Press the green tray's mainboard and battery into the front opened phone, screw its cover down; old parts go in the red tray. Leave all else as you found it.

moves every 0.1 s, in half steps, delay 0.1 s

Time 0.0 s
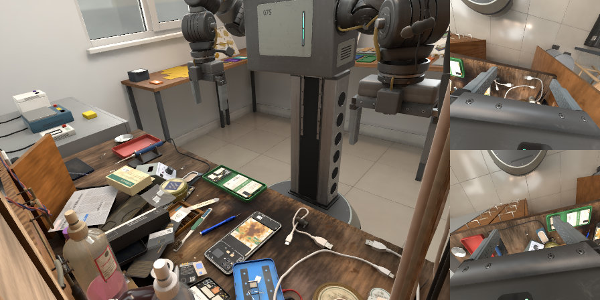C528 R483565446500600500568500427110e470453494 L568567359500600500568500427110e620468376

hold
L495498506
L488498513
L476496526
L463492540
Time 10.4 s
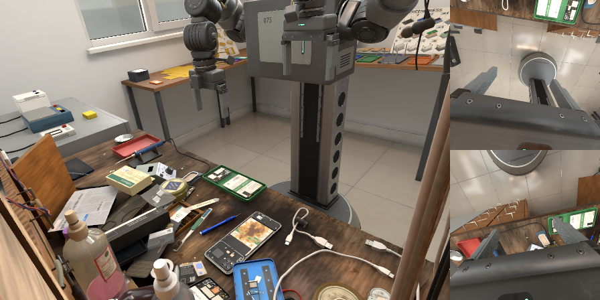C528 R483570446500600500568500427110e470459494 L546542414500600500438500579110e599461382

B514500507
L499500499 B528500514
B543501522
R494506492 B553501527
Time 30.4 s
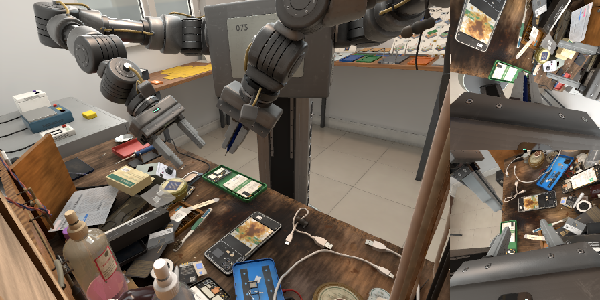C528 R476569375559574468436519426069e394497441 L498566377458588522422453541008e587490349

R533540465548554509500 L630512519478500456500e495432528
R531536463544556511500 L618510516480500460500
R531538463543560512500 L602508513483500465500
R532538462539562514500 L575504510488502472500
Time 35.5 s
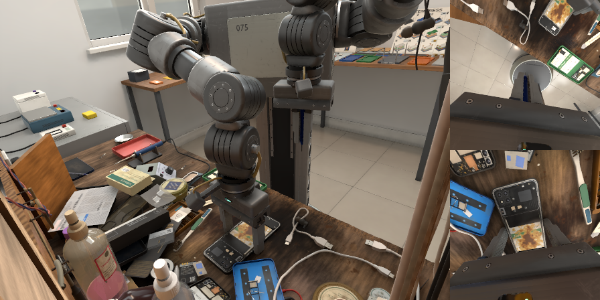C528 R497606350500600500432500573074e463511396 L535570382500600500412500547008e585473356

R488500513
R489500512
R491500510
R492500509
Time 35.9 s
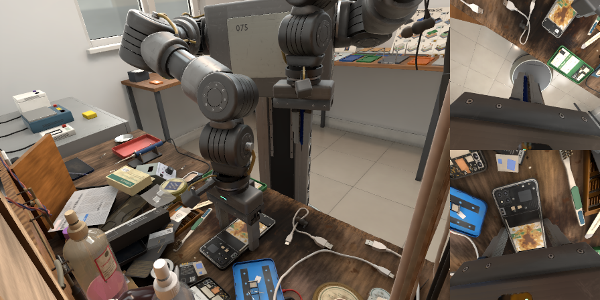C528 R495606352500600500432500573074e460511396 L535570382500600500412500547008e585473356

R495500506
hold
hold
hold
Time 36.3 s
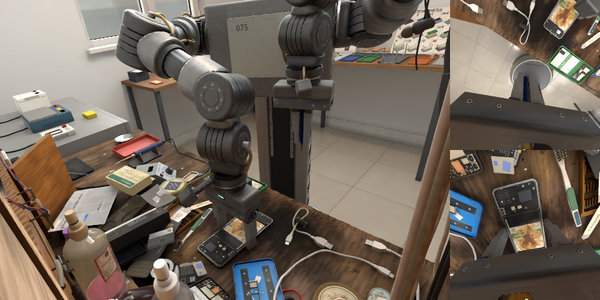C528 R494606353500600500432500573074e459511396 L535570382500600500412500547008e585473356

hold
hold
hold
R500500500500500500514
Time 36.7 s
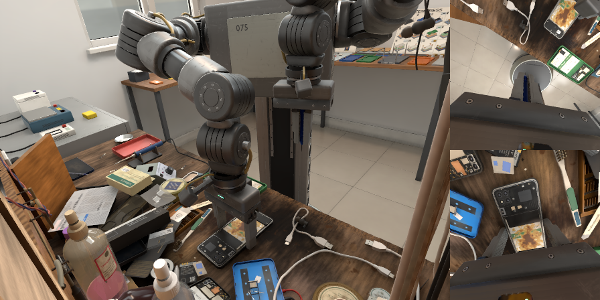C528 R494606353500600500432500573074e459511396 L535570382500600500412500547008e585473356

hold
hold
hold
hold
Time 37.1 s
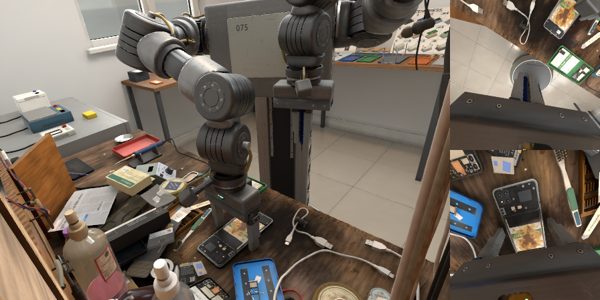C528 R494606353500600500432500573088e459511396 L535570382500600500412500547008e585473356

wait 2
R499492501
R499480504
R496460510
R492444520
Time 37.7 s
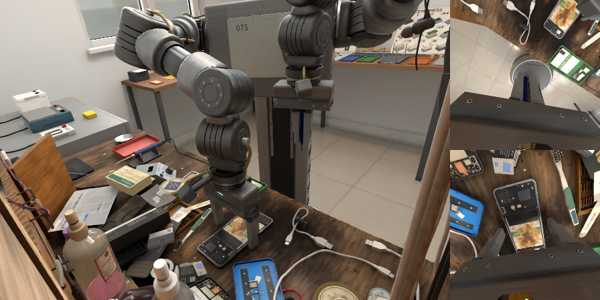C528 R494603354500600500432500573088e458509397 L535570382500600500412500547008e585473356

R483432539e453442519
R474432558e442438525
R466444578500500500500 L491504495500502500500
R461460595 L478510485500504500500
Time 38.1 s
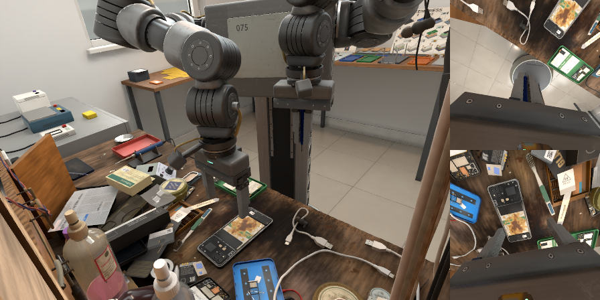C528 R490590363500600500432500573088e449499400 L535570382500600500412500547008e585473356

R453480607 L461520472500508500500
R449492614 L443528461500512500500
R448500618 L429538451500516500500e443530494
R451500618 L420542442500518500500
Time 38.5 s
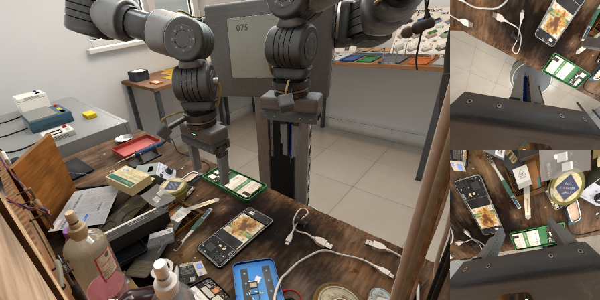C528 R481586385500600499432501573088e432494408 L526574375500600501415500553008e579478355

R456500607 L416544441499518501500
R464502589e455492534 L416544441499518501500
R474502566 L415544438499518501500
R482502543 L417542440499518501500
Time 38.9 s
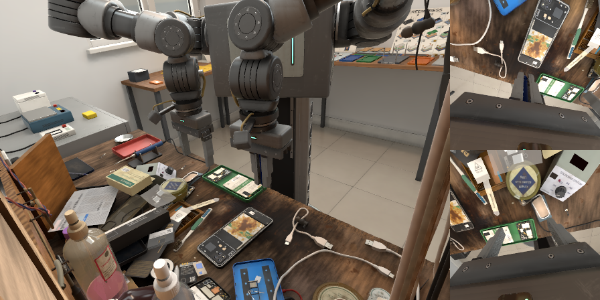C528 R472586405500600499432501573088e419492416 L509584363501600501423500563008e565485354

R491500522 L426540445499516501500
L434534453499514501500
L452524467497510503500
L469514477499508501500
